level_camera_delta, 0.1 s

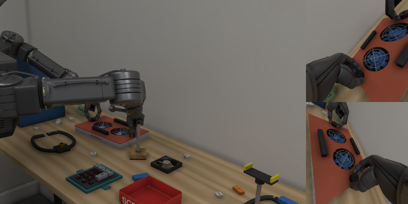R -67 587 1389, 0 100 0, 8 0 100, 23, tips 11 19 105, 20 54 106, 6 56 106, -8 33 49, -18 33 44. L -247 588 1540, 0 100 0, -83 0 -56, 18, tips 13 -24 104, 20 -54 105, 5 -56 105, -8 -36 47, -18 -35 43. Base. Camera 629, 1 31 95, 100 -3 0

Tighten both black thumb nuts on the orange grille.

R500504500500501500509t501495500i500507500m500506500r500500503l500500502 L500500500500503500485t500483495i498510497m500507497r500501500l500500500 B500500500
